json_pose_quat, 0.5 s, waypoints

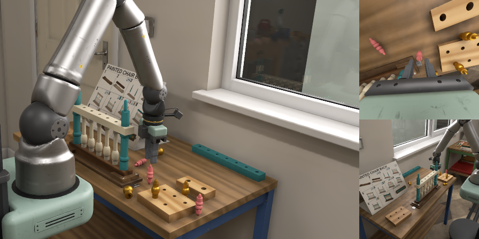R 439 49 97, 0 1 -100, -25 -97 -1, 29. Base. Camera -441 -921 657, 68 66 -31, 71 -70 7
{"arm": {"position": [0.439, 0.049, 0.097], "rotation": [0.003, -0.992, 0.129, 0.000], "gripper": 0.029}, "base": [0.000, 0.000, 0.000]}

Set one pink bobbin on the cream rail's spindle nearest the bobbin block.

{"arm": {"position": [0.439, 0.048, 0.061]}}
